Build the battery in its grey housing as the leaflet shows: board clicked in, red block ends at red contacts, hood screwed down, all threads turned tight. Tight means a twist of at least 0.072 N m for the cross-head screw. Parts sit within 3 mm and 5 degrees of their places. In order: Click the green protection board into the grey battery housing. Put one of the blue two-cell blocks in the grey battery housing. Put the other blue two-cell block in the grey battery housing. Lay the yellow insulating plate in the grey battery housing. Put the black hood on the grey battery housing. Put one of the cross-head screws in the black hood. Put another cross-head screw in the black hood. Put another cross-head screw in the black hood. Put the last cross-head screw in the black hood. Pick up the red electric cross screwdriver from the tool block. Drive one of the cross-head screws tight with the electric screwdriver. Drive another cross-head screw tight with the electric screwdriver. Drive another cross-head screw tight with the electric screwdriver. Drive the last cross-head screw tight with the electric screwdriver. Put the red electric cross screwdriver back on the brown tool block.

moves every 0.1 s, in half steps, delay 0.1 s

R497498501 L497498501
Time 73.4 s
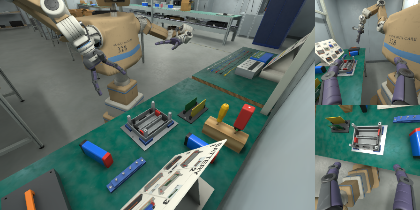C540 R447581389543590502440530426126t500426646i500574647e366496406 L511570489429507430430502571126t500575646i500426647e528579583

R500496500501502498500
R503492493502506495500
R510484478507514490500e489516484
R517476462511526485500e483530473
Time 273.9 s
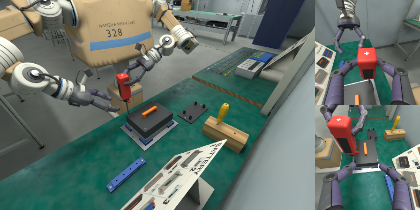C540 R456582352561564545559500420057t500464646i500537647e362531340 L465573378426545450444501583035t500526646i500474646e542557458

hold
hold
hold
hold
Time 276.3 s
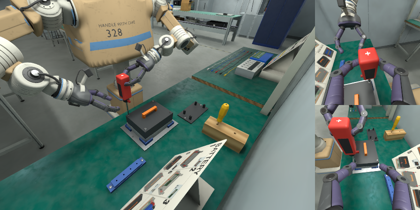C540 R456582352561564545559500420057t500464646i500537647e362531340 L465573378427545449443500582035t500528646i500476645e541557458

hold
hold
L499498506
L499494506
L499492506499498497500
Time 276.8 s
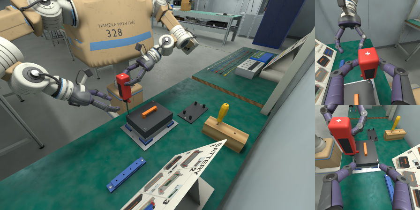C540 R456582352561564545559500420057t500464646i500537647e362531340 L465573378427546449443500582035t500528646i500476645e542557458

L499492506498492499500
L499490506498490499500
L498490505498490499500
L498490505500488500500
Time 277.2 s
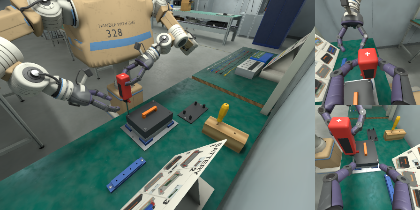C540 R456582352561564545559500420057t500464646i500537647e361531340 L465573378432547444436501577035t500527646i500475646e541559460

L498488505499488502500t500468485i500541481
L498488505497488501500
L500494504500488500500t500470486i500543479
L500492504500492500500
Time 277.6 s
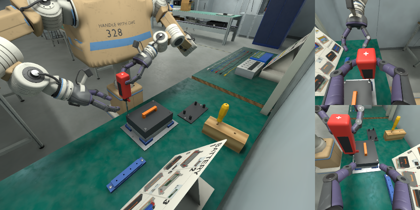C540 R456582352561564545559500420057t500464646i500537647e361530340 L464572378438546437429501571035t500525645i500473647e540561461

L500490504
L500488504
L501488503
L501490503
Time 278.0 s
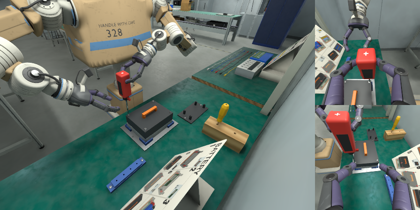C540 R456582352561564545559500420057t500464646i500537647e361531340 L464570378439546436428500569035t500525645i500473647e540561461

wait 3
L500496504
hold
hold
L500490504
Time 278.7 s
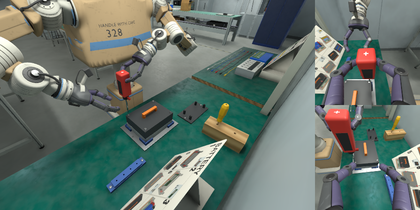C540 R456582352561564545559500420057t500464646i500537647e361531340 L465570378439546436428501569035t500525645i500473647e540560460

L501484503
L506474496500502500500
L514466489500506500500
L533464469498510499500t500471487i500544477
